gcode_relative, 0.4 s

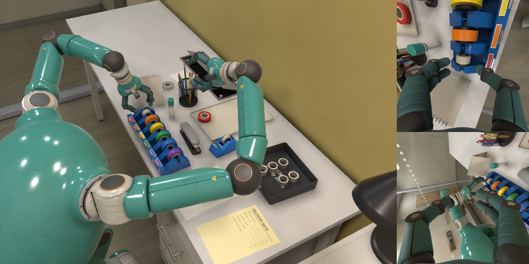R 542 -22 313, -10 91 -40, 2 -40 -92, 48, tips 0 -33 145, 12 32 147, -12 32 146. L 456 192 89, 32 -6 -94, -92 21 -33, 46, tips 0 32 146, 12 -31 147, -12 -32 146. Base. Camera -111 -808 985, 48 56 -68, 76 -65 0

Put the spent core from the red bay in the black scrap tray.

T1 G91 G1 X0.0 Y0.0 Z0.0 A0.0 B0.0 C0.0 S48.1
T2 G91 G1 X0.8 Y0.2 Z-3.0 A0.0 B0.0 C0.0 S46.1
